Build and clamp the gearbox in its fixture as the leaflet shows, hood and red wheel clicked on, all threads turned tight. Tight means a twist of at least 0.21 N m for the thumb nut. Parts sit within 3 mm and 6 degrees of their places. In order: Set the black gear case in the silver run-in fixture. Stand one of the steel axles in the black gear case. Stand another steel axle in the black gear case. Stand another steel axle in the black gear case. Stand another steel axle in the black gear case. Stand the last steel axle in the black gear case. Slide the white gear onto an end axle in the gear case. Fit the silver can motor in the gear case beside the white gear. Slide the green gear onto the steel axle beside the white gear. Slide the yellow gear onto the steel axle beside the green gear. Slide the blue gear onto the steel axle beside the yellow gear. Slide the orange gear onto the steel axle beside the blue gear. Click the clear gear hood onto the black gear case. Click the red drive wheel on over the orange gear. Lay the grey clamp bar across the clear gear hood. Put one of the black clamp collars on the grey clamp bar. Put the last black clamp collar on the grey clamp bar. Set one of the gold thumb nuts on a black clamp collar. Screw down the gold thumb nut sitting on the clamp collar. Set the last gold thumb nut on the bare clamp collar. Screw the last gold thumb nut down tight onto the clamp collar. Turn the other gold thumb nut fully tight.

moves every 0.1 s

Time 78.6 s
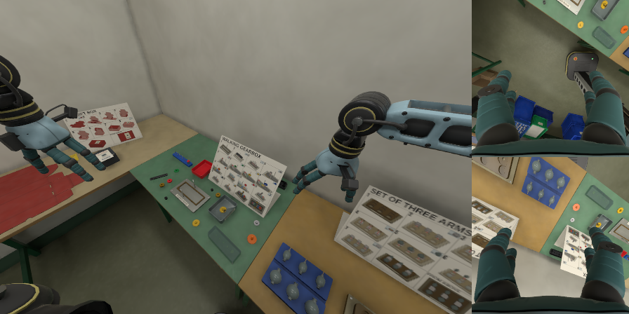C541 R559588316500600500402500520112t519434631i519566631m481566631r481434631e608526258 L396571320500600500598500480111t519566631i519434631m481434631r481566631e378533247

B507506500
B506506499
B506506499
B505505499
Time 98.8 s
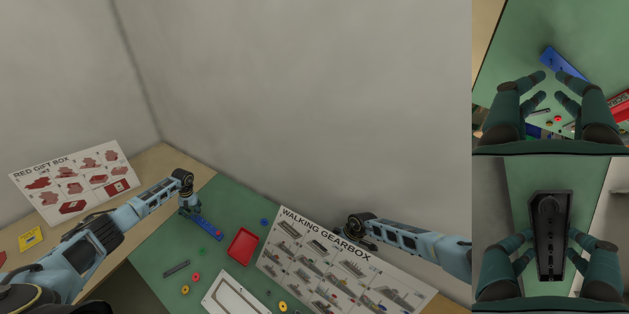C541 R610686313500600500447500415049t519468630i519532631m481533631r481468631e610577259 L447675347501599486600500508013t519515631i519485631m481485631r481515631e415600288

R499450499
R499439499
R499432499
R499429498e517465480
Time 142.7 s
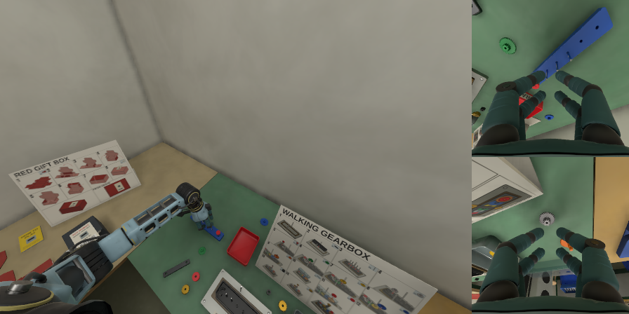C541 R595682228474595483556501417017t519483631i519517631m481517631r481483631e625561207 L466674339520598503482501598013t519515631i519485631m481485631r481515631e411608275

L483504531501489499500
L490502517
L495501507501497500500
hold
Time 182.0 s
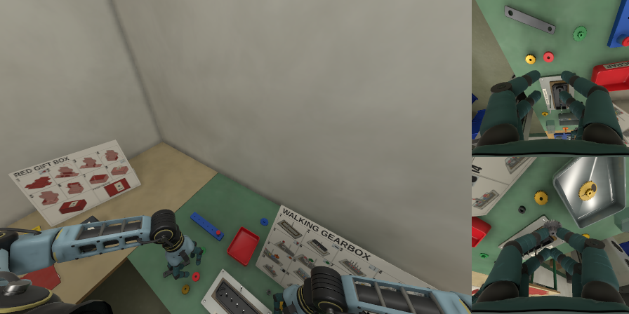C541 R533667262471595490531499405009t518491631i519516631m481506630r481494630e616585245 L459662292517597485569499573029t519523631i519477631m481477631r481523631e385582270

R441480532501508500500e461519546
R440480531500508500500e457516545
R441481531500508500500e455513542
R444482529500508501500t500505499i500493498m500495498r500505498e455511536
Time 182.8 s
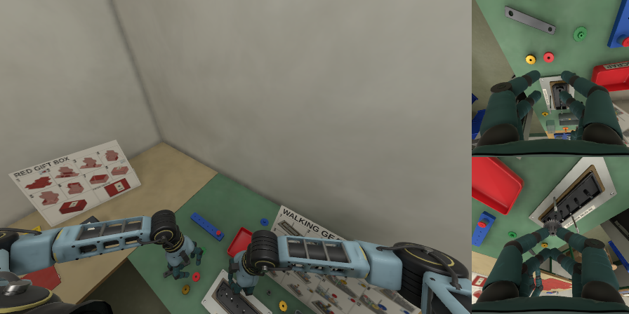C541 R500657280470595494516499401008t518491631i519516631m481506630r481494630e590594268 L459662292517597485569499573029t519523631i519477631m481477631r481523631e385582270

Rt500507497i500488496m500492496r500509496 L501499499
R498498500t500504498i500492497m500496498r500505498
Ri500494498m500497499r500503499
R500500498500500501500
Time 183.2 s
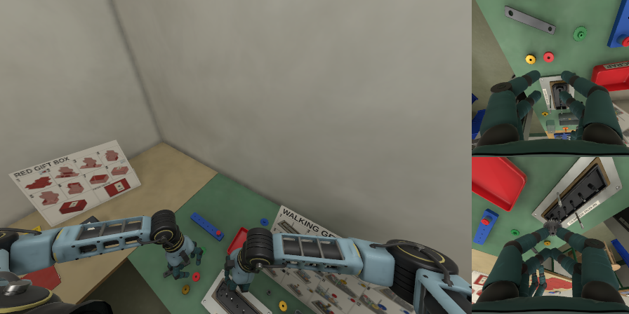C541 R498655282470595495514500401009t518491631i519516631m481506630r481494630e588594269 L459662292517597485569499573029t519523631i519477631m481477631r481523631e385582270

hold
R501500499t500504499
hold
B500501497
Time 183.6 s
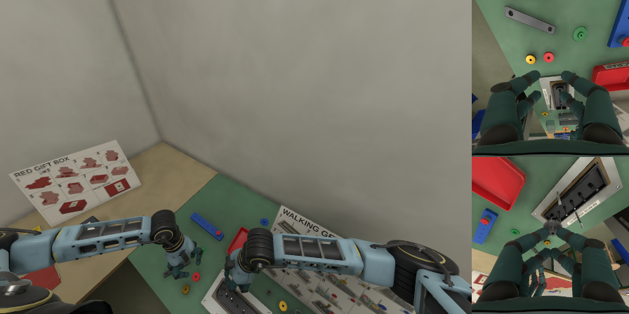C541 R497656282469595495514500401009t518491631i519516631m481507630r481494630e589594269 L459662292517597485569499573029t519523631i519477631m481477631r481523631e385582270

B498506489
B496512478
B494519466
B493524455
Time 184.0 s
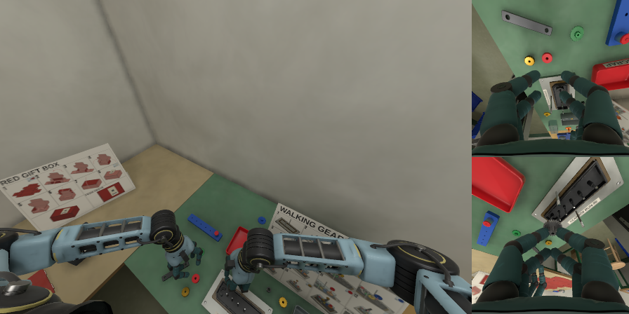C541 R497656282469595495514500401008t518491631i519516631m481507630r481494630e588594269 L459662292517597485569499573029t519523631i519477631m481477631r481523631e384582270

B491530445
B490534437
B489538431
B489540426
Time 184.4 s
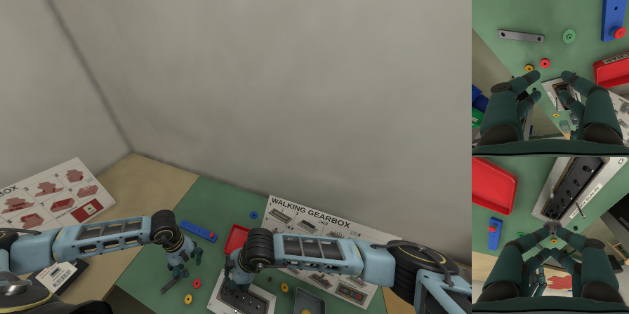C541 R497656282469595495514500401008t518491631i519516631m481507630r481494630e588594266 L459662292517597485569499573029t519523631i519477631m481477631r481523631e384582273

B489542423
B489542422
B489542423
B489540426
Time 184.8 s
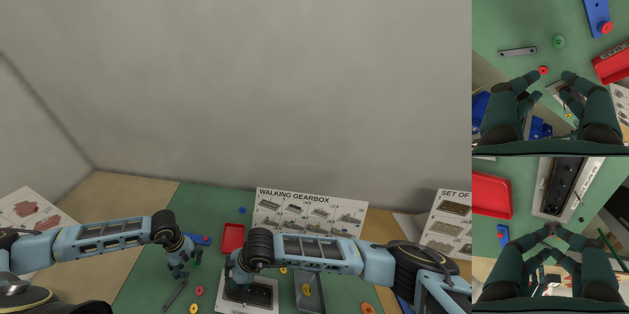C541 R498656282469595495514500401008t518491631i519516631m481507630r481494630e589594269 L459662292517597485569499573029t519523631i519477631m481477631r481523631e385582270

B490538430
B490534437
B491530445
B493524454
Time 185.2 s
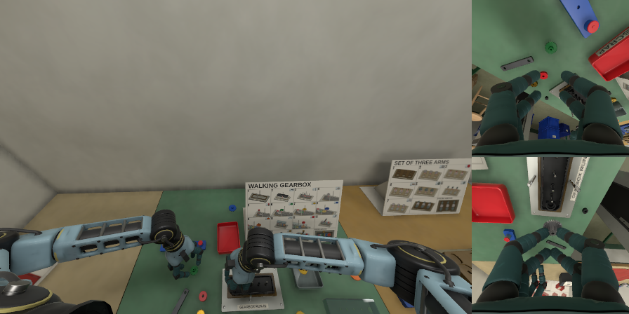C541 R498656282469595495514500401008t518491631i519516631m481507630r481494630e589594269 L459662292517597485569499573029t519523631i519477631m481477631r481523631e386582270

B495519465
B496512477
B498506489
hold
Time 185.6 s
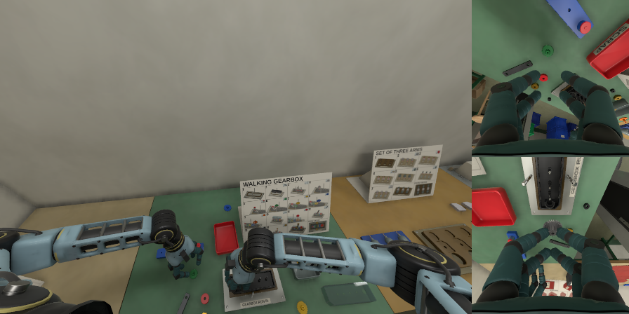C541 R498656282469595495514500401008t518491631i519516631m481507630r481494630e590594269 L460662292517597485569499573029t519523631i519477631m481477631r481523631e386582270

hold
hold
hold
hold
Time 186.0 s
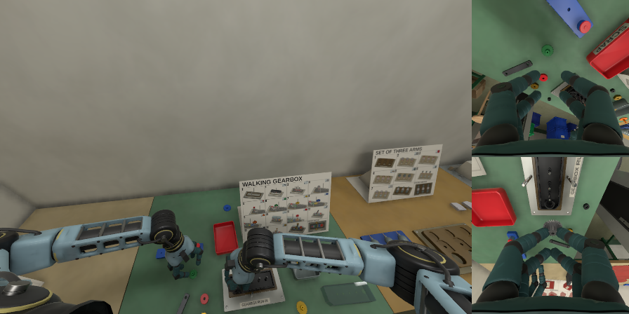C541 R497656282469595495514500401008t518491631i519516631m481507630r481494630e588594269 L459662292517597485569499573029t519523631i519477631m481477631r481523631e385582270

hold
hold
hold
hold
hold
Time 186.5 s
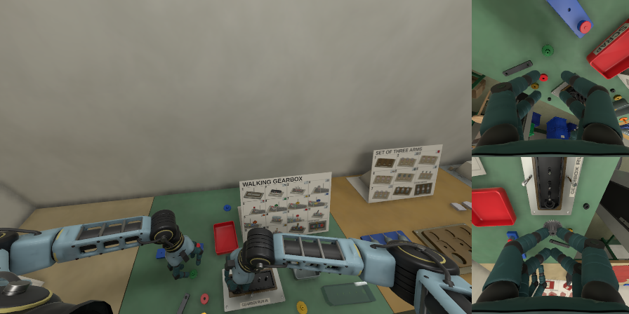C541 R497656282469595495514500401008t518491631i519516631m481507630r481494630e589594269 L459662292517597485569499573029t519523631i519477631m481477631r481523631e385582270

R502499499
hold
hold
hold
hold
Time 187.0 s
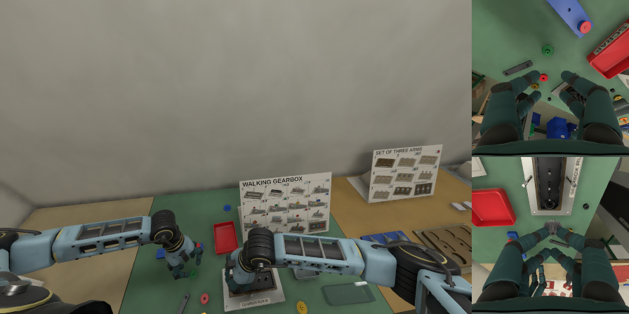C541 R498655282469595495514500401008t518491631i519516631m481507630r481494630e589594269 L459662292517597485569499573029t519523631i519477631m481477631r481523631e385582270

R500508499
R500517499
R500531500500501500500
R501540500
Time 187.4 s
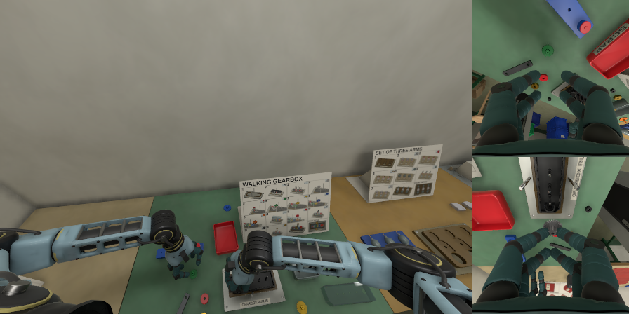C541 R498662282469595495513499401008t518491631i519516631m481507630r481494630e588595268 L459662292517597485569499573029t519523631i519477631m481477631r481523631e385582270

R501540500501501500500t500505498m500495498r500504498
R501532500501501500500i500492497m500494497r500506497
R501520500t500506497i500491497m500493497r500507497
Rt500507496i500489496m500492496r500508496
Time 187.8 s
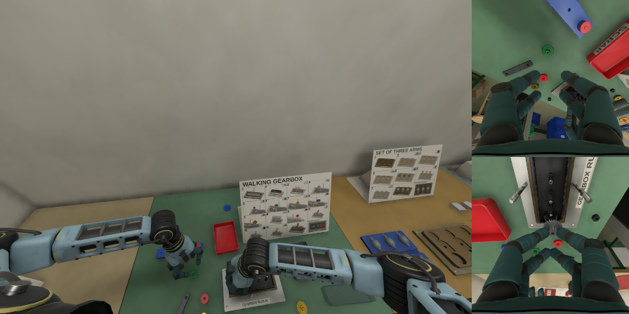C541 R498671283469595496513500401008t518491631i519516631m481506630r481494630e586599266 L459662292517597485569499573029t519523631i519477631m481477631r481523631e385582270

Rt500506497i500490496m500493497r500507497
Rt500504499i500494498m500497499r500503499
hold
hold
